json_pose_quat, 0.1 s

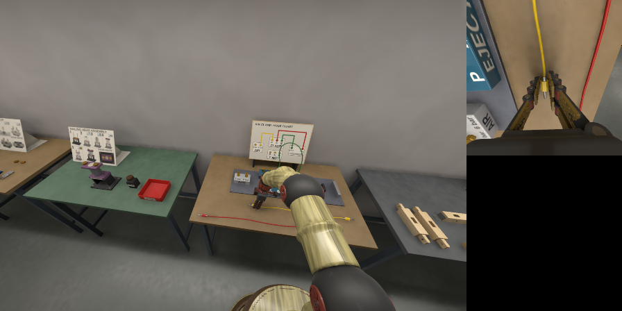R 625 70 22, 2 12 -99, -99 11 0, 17. Base. Camera 62 197 961, 74 4 -67, 5 -100 0
{"arm": {"position": [0.625, 0.070, 0.022], "rotation": [0.046, -0.665, 0.744, 0.039], "gripper": 0.017}, "base": [0.000, 0.000, 0.000]}

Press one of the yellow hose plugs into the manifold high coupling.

{"arm": {"position": [0.625, 0.071, 0.021], "gripper": 0.000}}
